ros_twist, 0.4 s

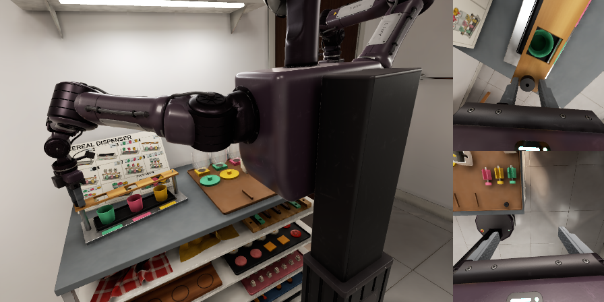R 360 -468 1211, 0 0 -100, 7 -100 0, 110. L 513 579 940, 0 0 -100, -88 -48 0, 36. Base. Camera -353 398 1355, 84 -40 -36, -46 -89 -8

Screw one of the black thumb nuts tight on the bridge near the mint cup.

right_twist: {linear: {x: 0.001, y: 0.000, z: 0.000}, angular: {x: 0.00, y: 0.00, z: 0.00}}
right_gripper: {position: 0.110}
left_twist: {linear: {x: 0.002, y: 0.000, z: 0.001}, angular: {x: -0.01, y: 0.00, z: -0.01}}
left_gripper: {position: 0.036}
cmd_vel: {linear: {x: 0.000, y: 0.000}, angular: {z: 0.000}}
